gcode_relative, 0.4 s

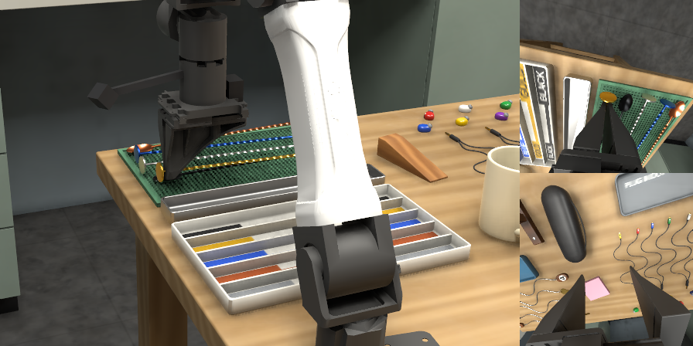R 398 -297 118, 0 -4 -100, -5 100 -4, 75. L 438 390 41, -1 0 -100, 99 13 -1, 3. Camera -536 584 500, 86 -28 -42, -29 -96 3

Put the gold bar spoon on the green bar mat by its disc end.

T2 G91 G1 X3.4 Y-0.1 Z-9.6 A0.1 B-0.8 C-0.3 S0.0
